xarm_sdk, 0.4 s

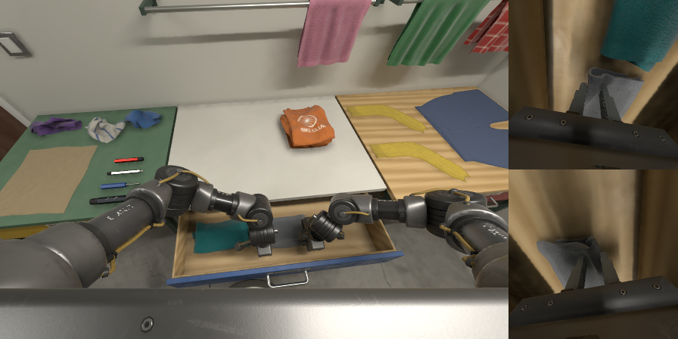R 357 -196 752, 10 11 -99, -99 -11 -12, 27. L 341 -38 753, 13 -7 -99, 99 11 12, 24. Base. Head 0 54. Camera 123 0 1554, 58 0 -81, 0 -100 0
right.set_servo_cartesian([357.3, -196.1, 752.5, -173.4, 5.8, -83.0])
right.set_gripper_position(206)
left.set_servo_cartesian([340.9, -38.1, 753.0, 173.2, 4.9, 95.8])
left.set_gripper_position(188)
base.move(0.0, 0.0, 0.0)
head.move(0.0, 54.4)

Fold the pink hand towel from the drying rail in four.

right.set_servo_cartesian([358.6, -196.6, 806.5, -174.1, 5.9, -83.1])
right.set_gripper_position(237)
left.set_servo_cartesian([342.1, -37.8, 805.7, 174.2, 4.8, 95.9])
left.set_gripper_position(219)
base.move(-0.1, 0.0, 0.0)
